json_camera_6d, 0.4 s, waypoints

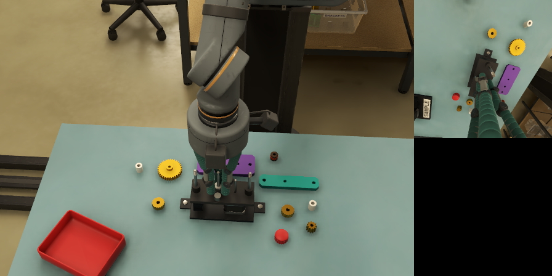R 21 89 959, 2 65 76, -82 -42 38, 15. Base. Camera 857, -2 -65 -76
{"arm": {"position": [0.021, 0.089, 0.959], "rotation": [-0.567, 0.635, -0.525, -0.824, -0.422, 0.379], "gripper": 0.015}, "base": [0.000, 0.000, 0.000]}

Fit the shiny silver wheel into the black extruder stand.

{"arm": {"position": [0.022, 0.092, 0.963], "rotation": [-0.561, 0.641, -0.524, -0.828, -0.414, 0.379], "gripper": 0.010}, "base": [0.000, 0.000, 0.000]}
